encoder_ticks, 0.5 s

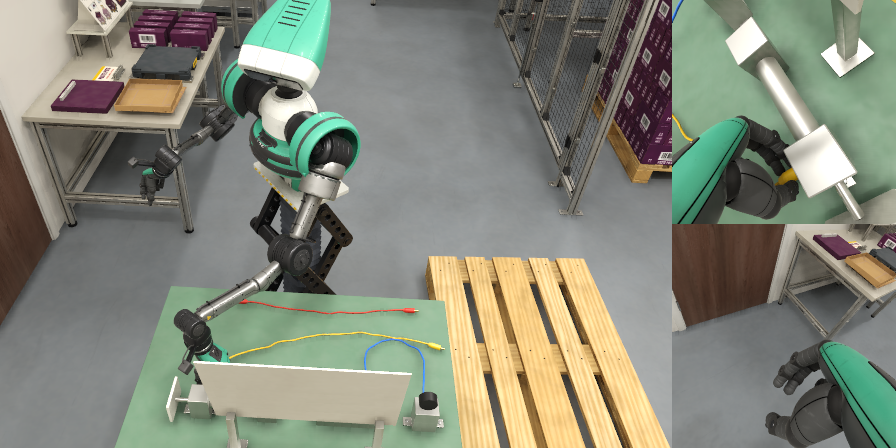R joints 6 41 -25 125 6 -115 130, 381 -294 137, 31 9 -95, -7 -99 -12, 27, tips 15 26 125, 24 68 126, 6 68 125, -10 40 66, -21 39 60. L joints 36 17 3 59 3 -103 131, 518 403 53, 35 -24 -91, 74 -53 42, 12, tips 15 -35 124, 25 -62 125, 5 -61 125, -10 -43 56, -22 -41 51. Torso joints 408. Base. Camera 769 1290 1380, -45 -61 -66, -82 57 3
2114,2518,1769,3475,2115,743,3522,27,15,26,125,24,68,126,6,68,125,-10,40,66,-21,39,60,2453,2244,2083,2714,2079,875,3543,12,15,-35,124,25,-62,125,5,-61,125,-10,-43,56,-22,-41,51,408,0,0,2048

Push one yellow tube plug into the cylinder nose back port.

2113,2519,1769,3476,2115,743,3522,27,15,26,125,23,68,126,6,68,125,-10,40,66,-21,39,60,2406,2248,2087,2831,2083,812,3533,27,15,-26,124,24,-68,125,5,-68,125,-10,-40,61,-21,-40,56,408,0,0,2048
